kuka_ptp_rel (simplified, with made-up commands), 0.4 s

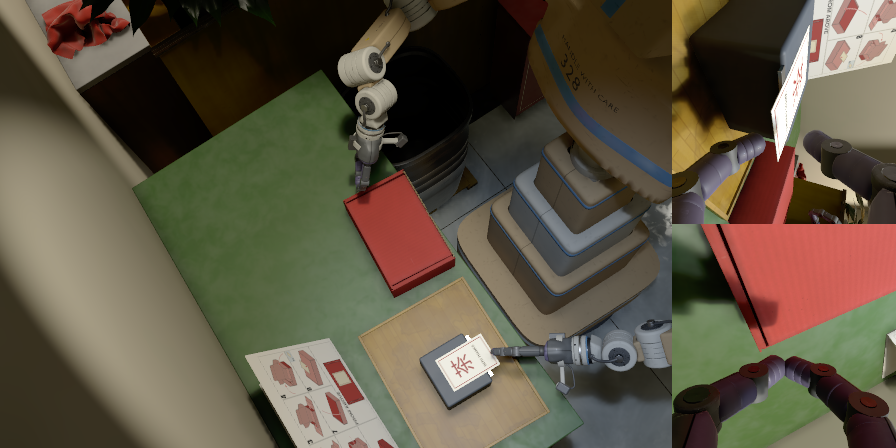R joints 48 31 -42 86 -74 -40 47, 507 -216 1006, 42 22 -88, 32 87 37, 0, tips 0 -7 146, 0 7 146. L joints 25 52 -85 83 34 10 -113, 453 258 952, 80 -54 -26, 31 0 95, 26, tips 0 22 146, 0 -21 147. Torso joints 667. Base. Camera 697 426 2549, -6 -35 -93, -85 51 -14

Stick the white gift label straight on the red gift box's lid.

R: PTP_REL {A1 -0.04, A2 0.04, A3 0.02, A4 0.14, A5 -0.05, A6 -0.03, A7 0.09}
R: SET_index({index_x 0.0, index_y 1.7, index_z -0.1})
L: PTP_REL {A1 1.21, A2 -3.86, A3 0.57, A4 -4.85, A5 -1.41, A6 0.90, A7 0.70}
L: GRIP(25.9)
